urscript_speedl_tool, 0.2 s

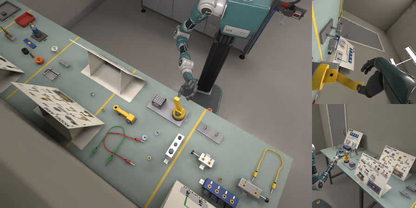R 155 905 505, -56 11 -82, 72 -43 -55, 40, tips 15 20 124, 24 74 125, 6 74 126, -10 40 66, -22 39 59. Base. Camera 1076, 0 89 45, 100 0 0

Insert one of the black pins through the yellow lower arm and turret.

speedl(in_tool([-0.179, 0.111, 0.016, 0.29, 0.50, 0.03]), a=5)
rq_move(150)
set_thumb([0.000, 0.000, 0.000])
set_index([0.000, 0.000, 0.000])
set_middle([0.000, 0.000, 0.000])
set_ring([0.000, 0.000, 0.000])
set_little([0.000, 0.000, 0.000])
set_base([0.000, 0.000, 0.00])
